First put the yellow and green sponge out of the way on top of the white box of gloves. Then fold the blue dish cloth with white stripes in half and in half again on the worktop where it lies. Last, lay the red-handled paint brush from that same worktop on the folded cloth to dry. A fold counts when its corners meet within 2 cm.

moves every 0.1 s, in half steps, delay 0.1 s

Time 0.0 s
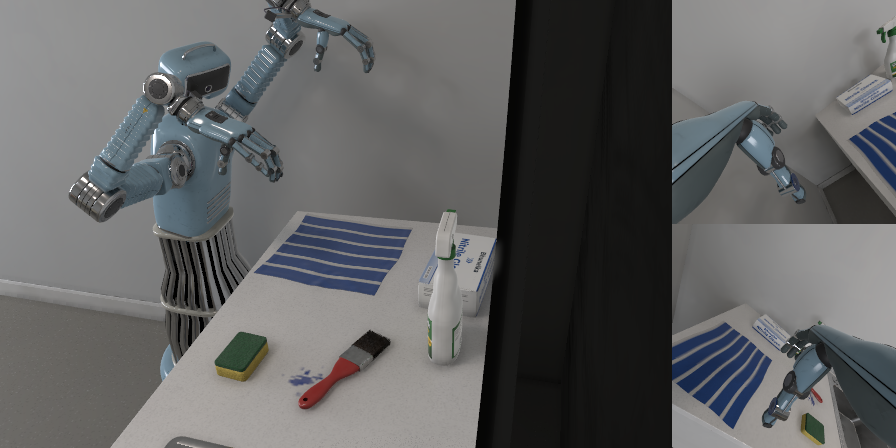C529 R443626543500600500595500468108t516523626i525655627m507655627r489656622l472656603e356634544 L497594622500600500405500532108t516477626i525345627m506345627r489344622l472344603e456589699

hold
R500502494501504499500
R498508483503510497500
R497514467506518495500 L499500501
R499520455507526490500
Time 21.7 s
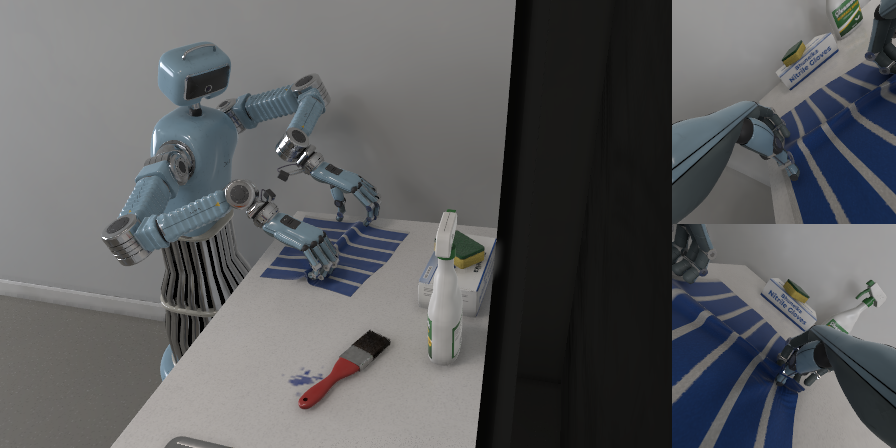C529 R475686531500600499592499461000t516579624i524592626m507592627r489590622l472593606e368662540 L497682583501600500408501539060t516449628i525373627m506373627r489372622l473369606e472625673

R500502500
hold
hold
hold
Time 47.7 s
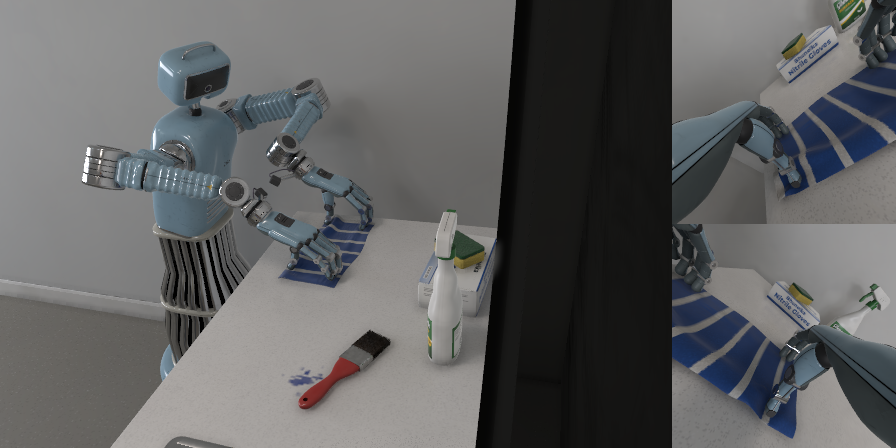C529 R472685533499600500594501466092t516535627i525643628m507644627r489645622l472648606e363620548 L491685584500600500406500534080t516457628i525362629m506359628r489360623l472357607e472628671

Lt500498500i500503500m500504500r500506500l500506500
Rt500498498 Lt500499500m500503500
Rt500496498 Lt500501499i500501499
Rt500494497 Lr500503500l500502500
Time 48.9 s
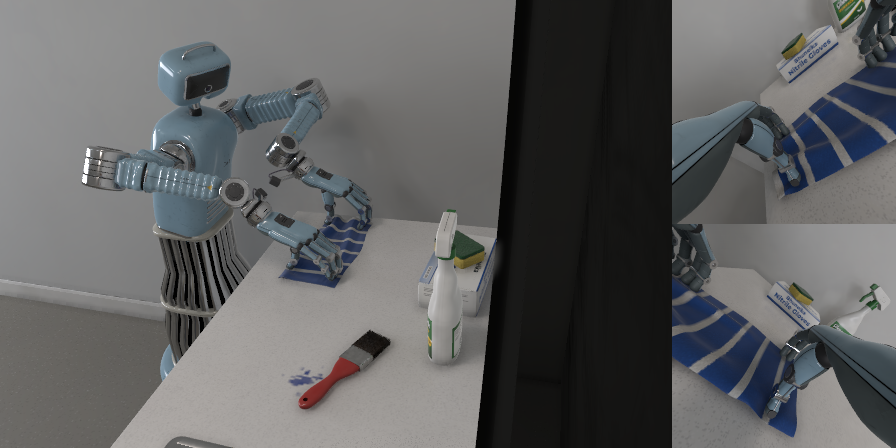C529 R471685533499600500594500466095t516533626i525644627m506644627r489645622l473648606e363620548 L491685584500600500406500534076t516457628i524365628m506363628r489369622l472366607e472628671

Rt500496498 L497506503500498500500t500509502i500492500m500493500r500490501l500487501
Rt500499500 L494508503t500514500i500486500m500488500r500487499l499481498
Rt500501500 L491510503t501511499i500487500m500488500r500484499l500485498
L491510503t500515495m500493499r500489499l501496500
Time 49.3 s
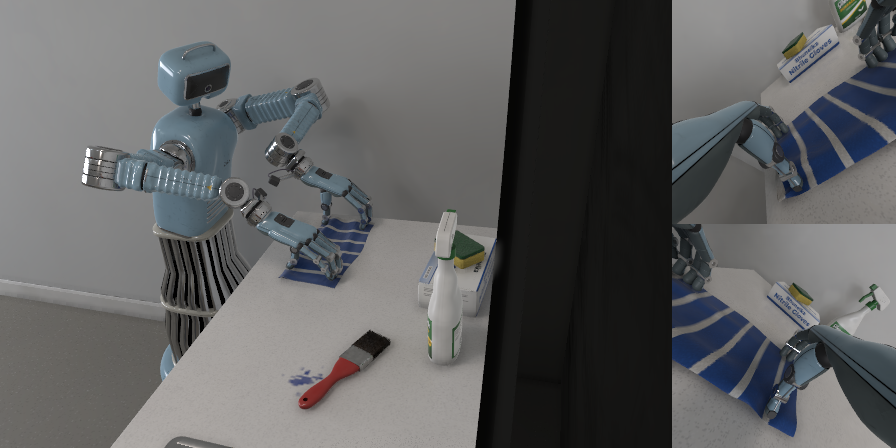C529 R471685533500600500594500466095t516532626i525644627m506644628r489645622l473648606e363620548 L490685585499600500406500533094t516465629i525355628m507355628r489358623l472350606e472628671

Rm501500499 L493508504t500514495l502502502
L493506504t500515494m500498499l501500500
L493504504t500504499l500499499
L493504504t500496502i500501500m500500501
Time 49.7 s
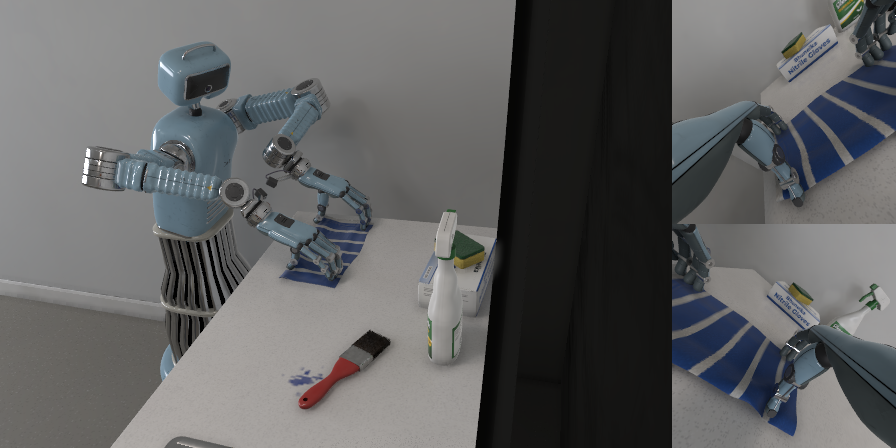C529 R471686533500600500594500466094t516534627i525644627m507644627r489645622l473648606e363621548 L489686585500600500406500533108t516482623i525349627m507349626r489349622l473348606e472628671

Rt500499500 L494504503t500492503m500500501
L494502503
hold
Lt500499501i500503501m500503501r500505500l500503501
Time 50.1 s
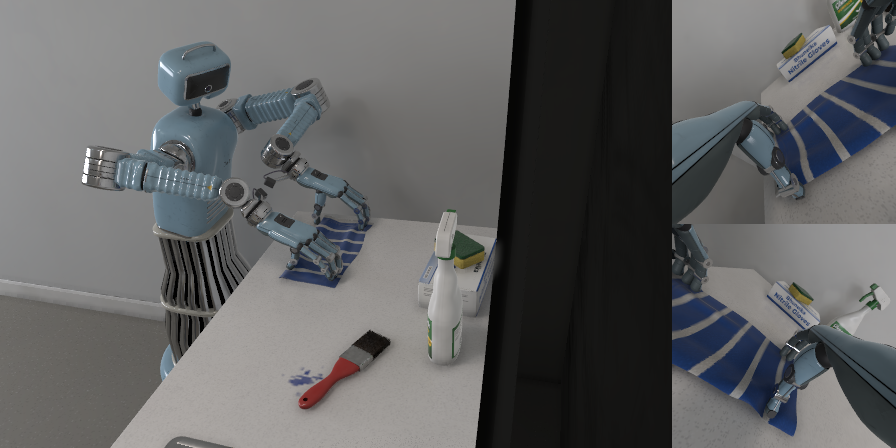C529 R471685533499600500594501466094t516533627i525644627m507644627r489645622l473648606e363620548 L488686586501600500406501533108t516473626i525349627m507348627r489349622l473347605e472628671

L499504501t500495501i500506501m500505501r500506500l500506501
Lt500493501i500507501
Li500505501
L499504501t500494500i500505501m500505501r500504500l499503499
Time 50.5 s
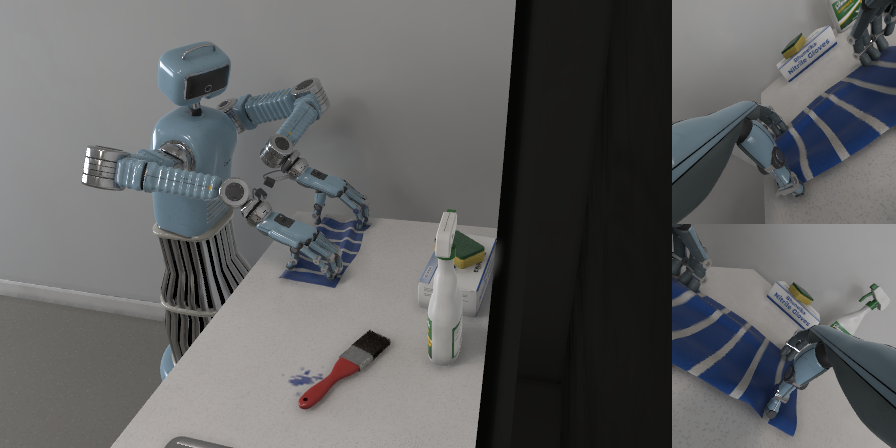C529 R471685533499600500594501466095t516533627i525644627m507644627r489645622l473648606e363620548 L487686586501600500406501533100t516470627i525354628m507351627r489355622l473353607e472628671

Lt500497500i500503500m500504500
Lt500500499i500502500m500503500
Lr500502500l500502500
Lt500499501i500501500m500501500r500503500l500502500
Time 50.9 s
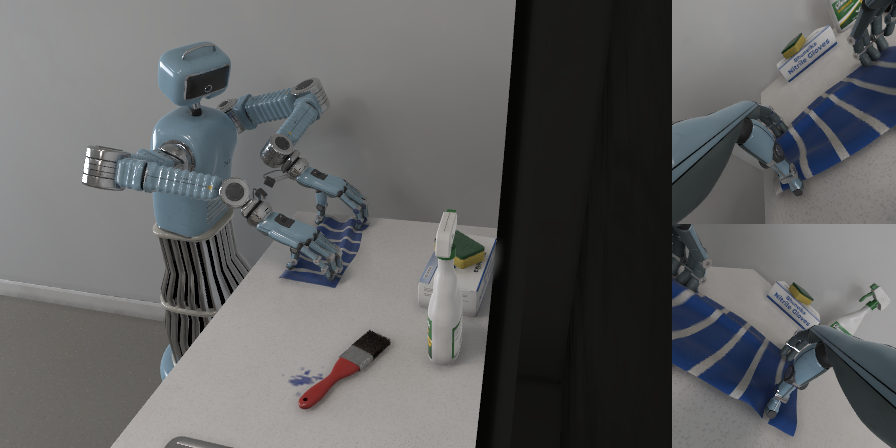C529 R471685533499600500594501466095t516533626i525644627m507644627r489645622l473648606e363620548 L487686586500600500406500533096t516468627i525357628m507355627r489359622l472356606e472628671

Rt500501500 Lt500499502
Lt500500502l500501500
hold
hold
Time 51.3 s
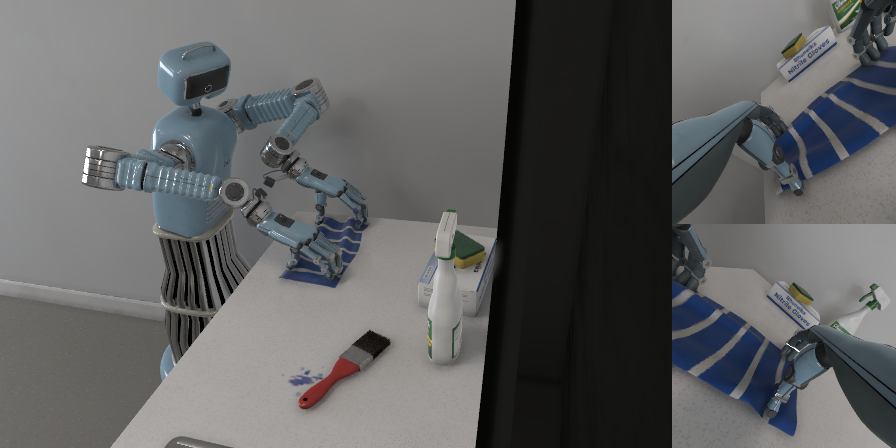C529 R471685533499600500594501466094t516534626i525644627m507644627r489645622l473648606e363620548 L487686586500600500406500533095t516468629i525357628m507355627r489361622l472358606e472628671

R500492500 L500496500
R500478500 L500482500
R500462500 L499466501
R500452503 L500452503
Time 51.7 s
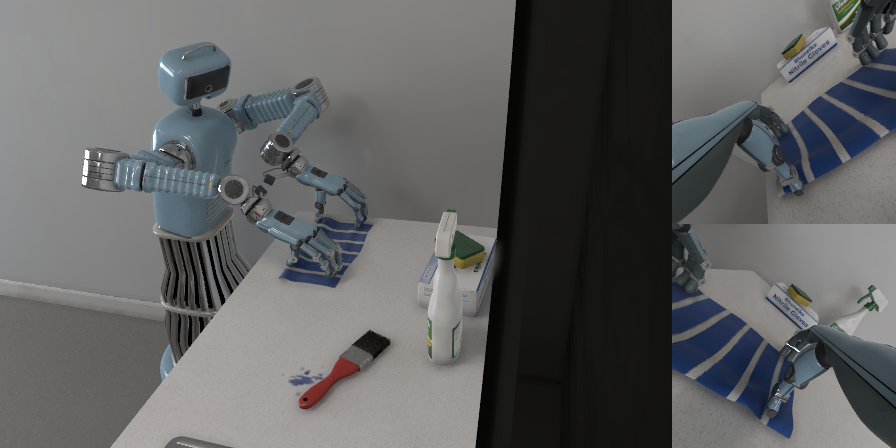C529 R472683533499600500594501466094t516534627i525644627m507644627r489645622l473648606e362621548 L487683586500600500406500533094t516468629i525357628m507356627r489361622l472359606e472627671

R500456503 L500454503t500504498i500492500m500494500r500488500l500489500
R499464501 L500462500t500505497l500490500
R500476500 L500476500r500491500l501494500
Lr500497500l501499500
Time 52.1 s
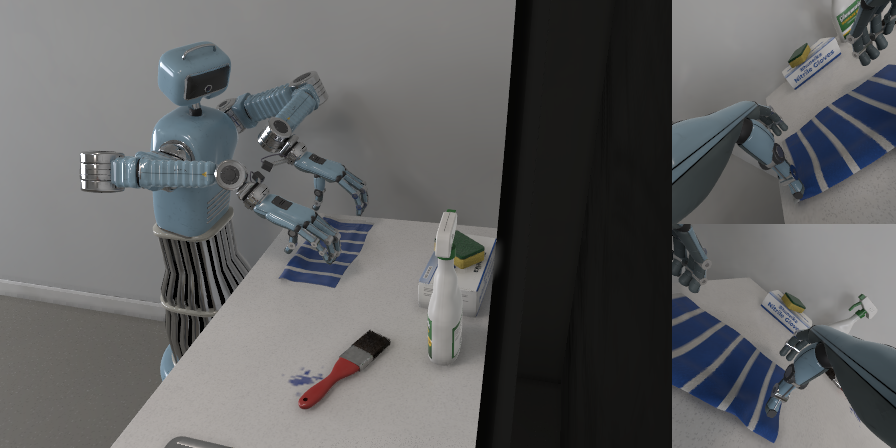C529 R472674533500600500594500466094t516534627i525644627m507644627r489645622l473648606e361622548 L487674586500600500406500533105t516472627i525350628m507351627r489351622l472348606e471623672

hold
hold
Lt500502499m500501500r500501500
R496498496 L500502506500496500500t500496502i500511500m500512500r500512500l500512501e497496500
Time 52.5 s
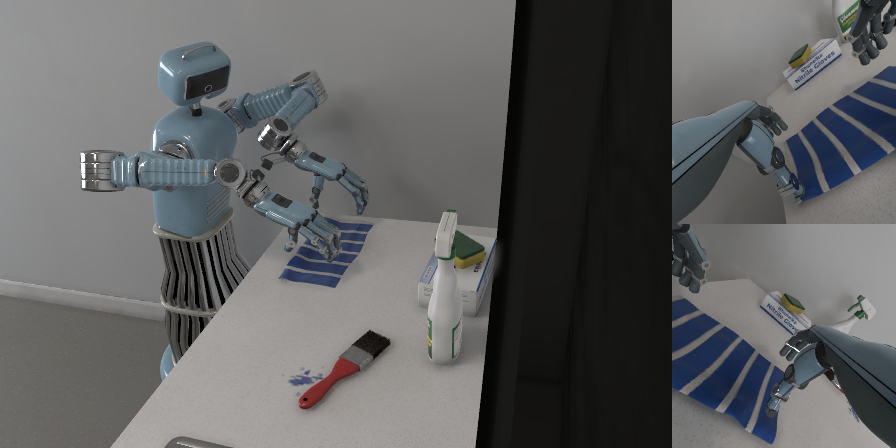C529 R472673533500600500594500466094t516534627i525644627m507644627r489645622l473648606e361622548 L487674586500600500406500533105t516472626i525350628m507350627r489349622l473347605e471622672

R495496489 L501504510500492500500t500488501l500513501e497494500
R493494481 L501508513499488499500t500490500i500511499m500512500r500512500l500511500
R492494477 L502510517499484499500t500489500m500505500r500505500
R491494473 L505514523500482500500t500494500i500505500m500504500r500505500l500503499
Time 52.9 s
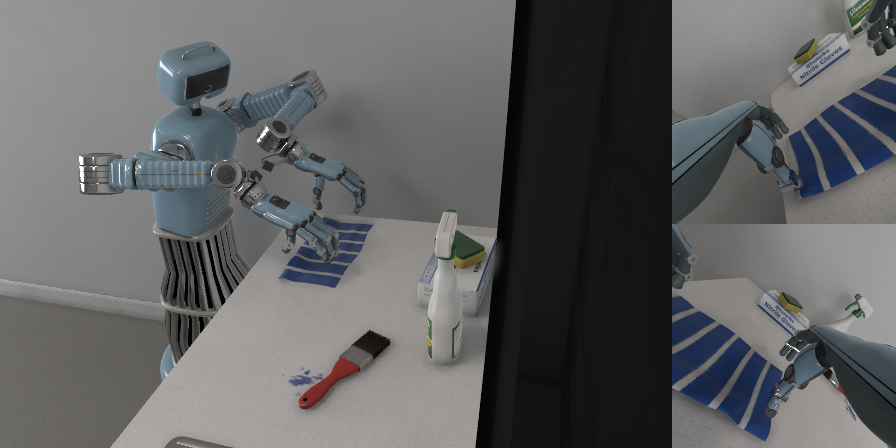C529 R470672530499600500594501466094t516534627i525644627m507644627r489645622l473648606e360623547 L488675588500600500404501526083t516462628i525362627m507363627r489362622l473361607e470621672

R488492470 L506514524501480501500i500504500
R490494471 L504514521500480500500t501495498m500502500
R491494476 L502512520500482500500t500502499i500504500m500502500
R492496483 L501510516500488500500t500498500i500501500m500501500
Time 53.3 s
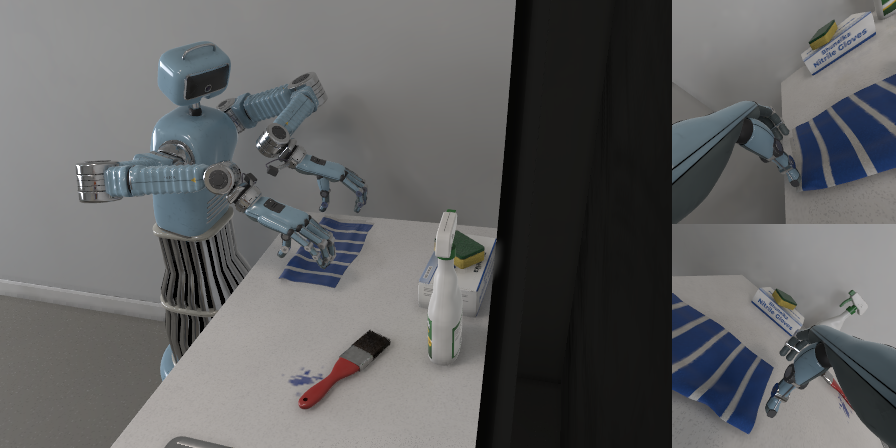C529 R468671524500600500594500466094t516534627i525644627m507644627r489645622l473648606e358627546 L489678592500600499401500512074t516457628i524366627m506366627r489366622l473363606e470623671

R495496489 L502506511500492500500
hold
hold
hold
